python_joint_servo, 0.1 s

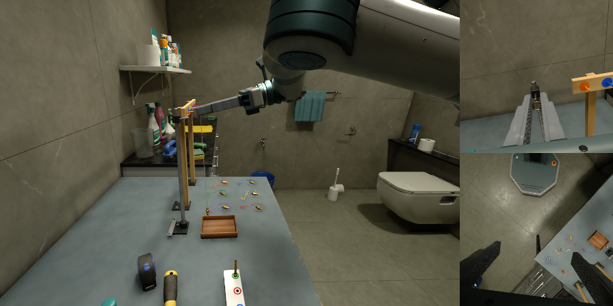R joints 139 -1 -103 68 -40 98 -113, 513 99 1419, 0 0 -100, 0 100 0, 128. L joints 121 64 -129 123 26 -106 -70, 617 585 1224, 52 82 -26, 84 -54 -3, 16. Torso joints 778. Camera 77 867 1315, 77 -55 -34, -57 -82 2
right.servo_j([2.420, -0.020, -1.793, 1.181, -0.705, 1.707, -1.979])
right.gripper.move(0.128)
left.servo_j([2.115, 1.116, -2.259, 2.146, 0.457, -1.841, -1.223])
left.gripper.move(0.016)
torso.move(0.778)

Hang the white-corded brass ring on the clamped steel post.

right.servo_j([2.420, -0.021, -1.793, 1.177, -0.704, 1.710, -1.980])
left.servo_j([2.094, 1.135, -2.239, 2.117, 0.435, -1.811, -1.251])
left.gripper.move(0.000)
torso.move(0.777)
